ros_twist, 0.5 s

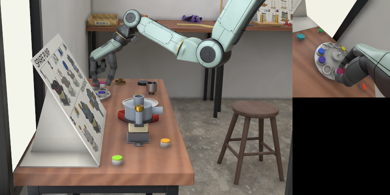R 649 -183 49, 0 0 -100, 96 27 0, 10, tips 19 35 148, 21 75 150, 8 54 76, -13 51 68. Base. Camera 331 1424 466, 9 -96 -28, -100 -10 2

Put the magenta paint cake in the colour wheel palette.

twist: {linear: {x: -0.002, y: 0.002, z: -0.007}, angular: {x: 0.00, y: -0.01, z: 0.02}}
gripper: {position: 0.000}
thumb: {thumb_x: 0.000, thumb_y: 0.000, thumb_z: 0.000}
index: {index_x: 0.000, index_y: 0.000, index_z: 0.000}
middle: {middle_x: 0.000, middle_y: 0.000, middle_z: 0.000}
ring: {ring_x: 0.000, ring_y: 0.000, ring_z: 0.000}
cmd_vel: {linear: {x: 0.000, y: 0.000}, angular: {z: 0.000}}
